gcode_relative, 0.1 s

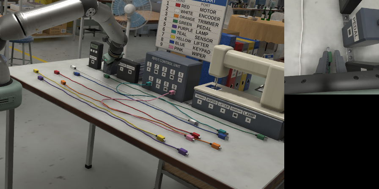R 739 76 850, 24 50 -83, 96 0 28, 14. Base. Camera -611 -1223 1364, 75 58 -32, 64 -75 14

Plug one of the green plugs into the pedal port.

G91 G1 X-0.2 Y0.7 Z-3.7 A0.0 B0.1 C0.2 S13.7
